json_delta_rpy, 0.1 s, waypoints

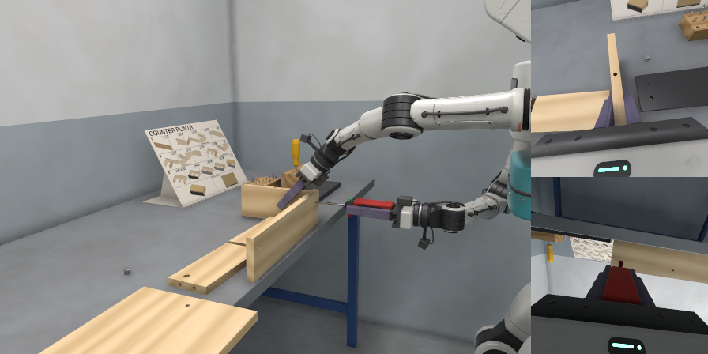R 516 0 64, 100 2 2, -2 100 -1, 42. L 729 5 55, 66 3 -75, 2 -100 -2, 18. Base. Camera 206 1170 420, 44 -87 -21, -90 -44 -3

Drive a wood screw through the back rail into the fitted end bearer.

{"right": {"position": {"x": 14.7, "y": -4.9, "z": 1.1}, "rotation": {"roll": 0.4, "pitch": 1.2, "yaw": -0.4}, "grip": 0.25}, "left": {"position": {"x": -12.2, "y": -7.3, "z": -1.7}, "rotation": {"roll": -0.8, "pitch": 1.0, "yaw": -0.7}, "grip": 0.00}, "base": {"forward": 0.5, "left": 0.0, "turn_left": 0.0}}
